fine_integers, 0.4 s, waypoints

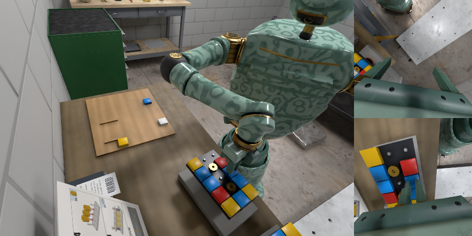R 494 -88 133, 0 0 -100, -85 53 0, 13. L 506 356 257, 0 0 -100, 0 100 0, 110. Base. Camera 882 -148 625, -70 -25 -67, -40 91 7
49418,-8835,13337,15303,-27430,24,1300,50635,35556,25714,9,-31408,-23,11000,0,0,0

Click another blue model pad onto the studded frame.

49428,-8868,12557,15325,-27447,-134,1300,50627,35538,25721,12,-31411,4,11000,5,1,1
